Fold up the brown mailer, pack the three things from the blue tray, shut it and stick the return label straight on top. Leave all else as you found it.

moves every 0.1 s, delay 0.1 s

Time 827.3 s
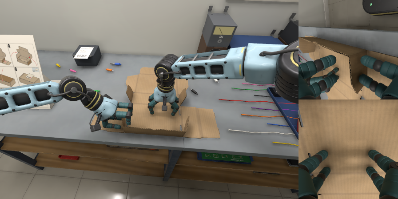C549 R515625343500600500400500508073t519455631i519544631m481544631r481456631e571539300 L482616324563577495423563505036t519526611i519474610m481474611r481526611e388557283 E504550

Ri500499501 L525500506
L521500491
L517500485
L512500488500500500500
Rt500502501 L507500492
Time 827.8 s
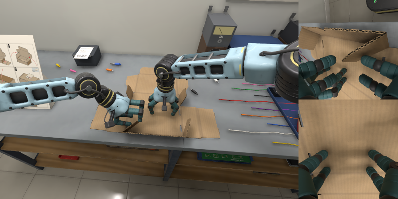C549 R515625343500600500400500508073t519455631i519544631m481544631r481456631e570539300 L491616323563578495423563506037t519527611i519474610m481474611r481526611e392557287 E504550

L504500497
Rt500502500 L501499501
Ri500498501 L498498509
L494495518
L494489522
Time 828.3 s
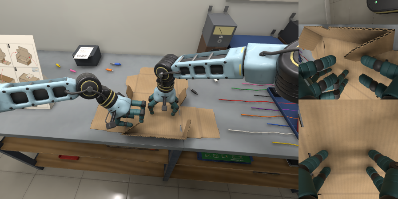C549 R515625343500600500400500508073t519456631i519545631m481544631r481456631e570539300 L490615325563578495423563506037t519527611i519474610m481474611r481526611e393557288 E504550

L495485522
L498487515
hold
hold
hold
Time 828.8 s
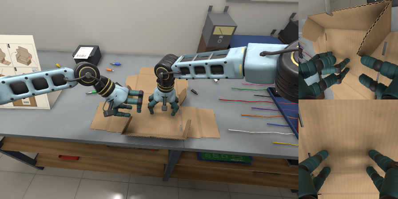C549 R515625343500600500400500508073t519456631i519545631m481544631r481456631e570539300 L489610330563578495423563506037t519527611i519474610m481474611r481526611e393556289 E504550

hold
Rr500499500
Ri500497500 L501501501
L501502502
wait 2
Ri500497501
hold
Rt499503501
R503505498 L496500508
R505492498 L485500522
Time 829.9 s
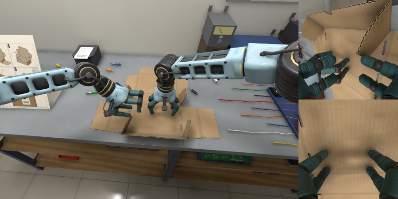C549 R515625343500600500400500508073t519456631i519545631m481544631r481456631e571539300 L489611331563578495423563506037t519527611i519474610m481474611r481526611e394556289 E504550

R515480496500500505500t500507492i500488487m500490487r500510487 L473501531
R532471491501500517500t500514482i500486483m500486484r500515483 L462501528
R547472486502500527500t501512482i500487482m500486482r500515482 L454503516501500501500
R557479483503500531500t499509486i500491487m500490487r500510487 L448505506
R562488484502500529500t499502499i500494497m500493497r500507497 L444509499
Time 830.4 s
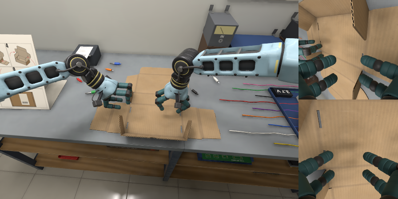C550 R524617339484599501402484507045t520470617i519531618m481532618r481469618e589535292 L476611340563577495423563506037t519527611i519474610m481474611r481526611e392557285 E504550

R564495486502500525500t500501498i500499497m500498497r500501497 L443513496
R564503486501500522500t500504498i500495498m500494498r500505498 L446520493
R563508485501500520500t500510493i500487492m500486492r500513492 L451526489
R559515483501500516500t500501499i500499499m500499499r500501499 L462529488
R551523480501500513500i500504500m500504500r500496500 L478527491
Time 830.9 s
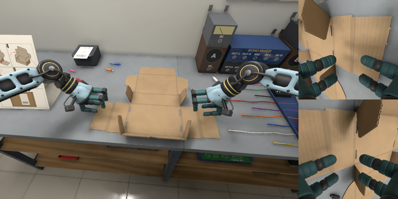C549 R551615334448585504415448506030t519476610i519523611m481523611r481477611e618547269 L451618339563578496423563506037t519527611i519474610m481474611r481526611e383558274 E504550

R539528482500500508500t500495502 L491520496
R522527488 L498511499
R509520495 L500505499
R501511498500500500500
hold
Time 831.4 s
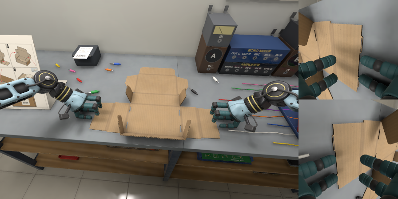C549 R566625328437578505422437506036t519474611i519526611m481526611r481474610e624554258 L445626337562578495422563506036t519526610i519474610m481474611r481526610e382560272 E504550

hold
Rr500499501
Rt500498501 Lr500502501
R498501500 L502501499t500502501
R495500500r500498502 L504500499
R493500500 L507500499r500502502
R491500500t500498501 L509500499t500502502
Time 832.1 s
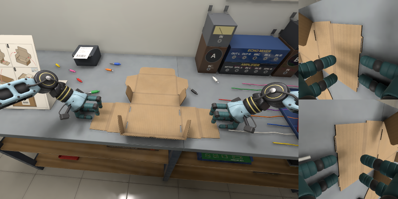C549 R565626328438578505422438506036t519474610i519526611m481526611r481474610e624554259 L446626337562578495422562506036t519526610i519474610m481474611r481526610e382560273 E504550

R492498500t500498501 L509498498
R494496500r500498501 L506496498r500502501e501495503
R495493500t500498501r500498501 L505493498e500494501
R494490500 L506490499e500495501
R493486499e500494502 L507487498t500499499
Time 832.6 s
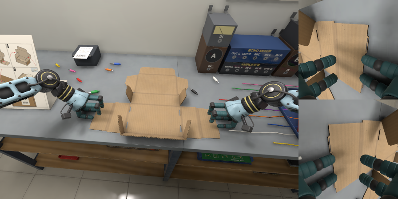C549 R564624328438578505422438506038t519472612i519526611m481526611r481472612e624553259 L448624337562579496422562506038t519528612i519474610m481474611r481528612e382558273 E504550

R491484499t500500499r500500499 L509485498r500499499
R488482500r500501499 L512482497t500498498r500498498
R485482500t500501498 L515482497
R482481500r500501499 L519482497
R478482501t500500499 L522482497
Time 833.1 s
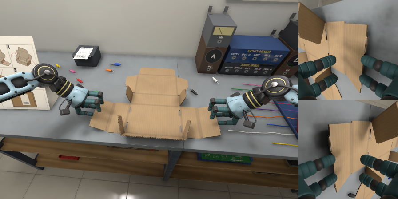C549 R561617329438579505422438506037t519474611i519526611m481526611r481473611e624551259 L450617337561579496421561506036t519526610i519474610m481474611r481526610e382557273 E504550

R475485501 L525485497
R473488501 L527488497
R472492501 L529492497
R471496501t500497502r500498502 L529496497
R483497500t500495504i500502501m500502501r500495504 L518497497t500504504i500498502m500498502r500504504
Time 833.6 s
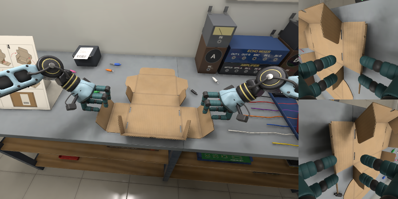C549 R551611330438578505422438506035t519475609i519526611m481526611r481476609e622549263 L460611336562579496422562506035t519525609i519474610m481474611r481525609e384556277 E504550

R507495499t500494505i500502502r500494505 L492495499t500505505r500505505
R529497497t500490508i500505505m500505505r500489509 L471497501t500510508i500494505m500495505r500510508
R537506496t500490507i500505504m500505504r500490507 L463506502t501510507r500510507
R532515496t500491506i500508506m500508506r500492506 L468515501t500509506i500493506m500493506r500509506
R520521497t500496502r500497502 L480521500t500504502m500494504r500504503
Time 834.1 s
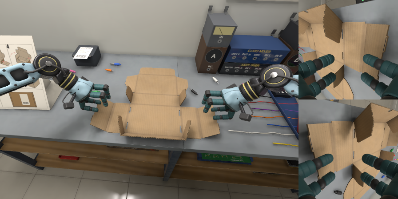C549 R558611329437578505422437506049t519466617i519531615m481531615r481466617e624551258 L454611336562578495422563506049t519534617i519469615m481469615r481533617e382556272 E504550

R503522499t500496505i500508507m500508507r500495505 L496522499t499504505i500493507m500492507r500505505
R484519501e494500514 L516519498e502503504
R471513501t500496508i500506509m500506509r500495508 L529513497t500505508i500494509m500494508r500505508e508506513
R466508501t500497506 L535508497e510506516
R469500501t500498507i500504508m500504508r500496508 L531500497t500502507i500495508m500496508r500504508e509503514
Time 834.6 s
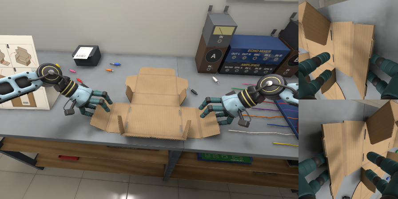C549 R554619329437578504422437506065t519459625i519541624m481541624r481459624e622551263 L457619336562578495422563506065t518541625i519460624m481459624r481541624e384558276 E504550

R478490500t500497505 L522490497t500502505r500503506
R486480500 L514480497r500502505
R489475499t500500503r500500503 L511475497t500500502r500500504
R487473500i500500501m500500501r500502502 L513473498
R483473500r500504502 L517473498t500498501i500502500m500501500r500499501
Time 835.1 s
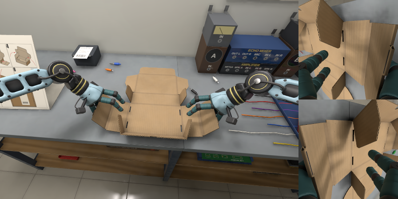C549 R547614329438578505422438506075t519453631i519544631m481544630r481452630e621549265 L465614335562578496422562506075t519547631i519456631m481456631r481548631e385557278 E504550

R479476501t500504500i500494500m500494500r500508501 L521476498t500493500i500508500m500508500r500491500
R475481501t500509499i500485499m500485499r500515499 L525481497t500489500i500516499m500515499r500484499
R472488501t500506500i500491500m500491500r500509500 L529488496t500493500i500508500m500508500r500490499
R469496501t500505500i500494498m500494498r500508500 L532496496t500495500i500505497m500505497r500493499
R466501502t500502500i500498495m500498495r500504500 L534500497i500501497m500501497
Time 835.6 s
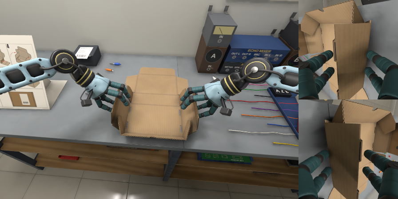C549 R536604330438578505422438506059t519459632i519534631m481534631r481461631e617544270 L475604335562579495422562506056t519539631i519467630m481466631r481538631e389554283 E504550

R464502502r500505500 L536502496i500501497m500501497r500497500
R478500501i500499496m500499496r500504499 L521500497i500501497m500501497
R512495498i500499497m500499497 L488496500t500500499i500498498m500498498r500499500
R539491496i500502499m500502499r500502499 L461492502t500501500i500496499m500496499r500501500
R548491494t500499500i500503499m500503499r500500499 L452492502t500502499m500495499r500503500
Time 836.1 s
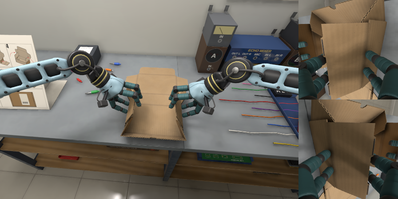C550 R530604330438578505422438506056t519460631i519532625m481532625r481463631e616544271 L482604334562578495422562506056t519539631i519467626m481467627r481538631e390554283 E504550

R544494494t500495499i500512506m500512506r500491500e515503476 L456493501i500496499r500503500
R540496496t500495500r500491501 L460495502t500505500i500492503m500492503r500505500
R533497497r500494501 L467497503t500504501i500492505m500493505
R520498498t500499500m500503502 L479498501
R509499498
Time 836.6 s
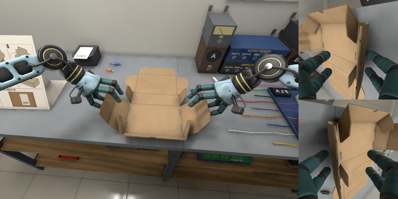C549 R548601329437578505423437506072t519456631i519544631m481544630r481456631e622546262 L464601336563578496422563506070t519544631i519457629m481457629r481543631e384554276 E504550

L498500499
hold
hold
hold
hold
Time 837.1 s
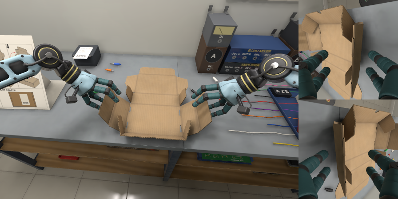C549 R549601329437578505422437506072t519456631i519544631m481544631r481456631e622546261 L463601336562578495422563506072t519544631i519456631m481456631r481544631e384554276 E504550

R500499498 L499498498
L499498497
R500499498
hold
hold
R501498522t500501497i500498496m500498496r500502496 L498479499
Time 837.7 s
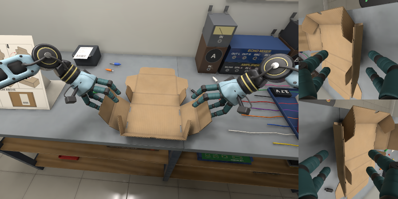C549 R549601329437578505422437506072t519456631i519544631m481544631r481456631e622546261 L462601335562578495422563506072t519544631i519456631m481456631r481544631e383554275 E504550

R503496546500499500500t500511488i500484482m500485482r500515482 L498459498500499501500
R503495562t500515482m500485482r500515482 L504451497500499504500
R500496565t500513484i500487484m500487484r500513484 L514458495500500508500e509482513
R493499562503500500500t500505494i500499497m500499497r500501497 L529470494501500514500e518478524
R485503558505500500500t500503499i500494497m500493497r500507497 L541482493502500519500
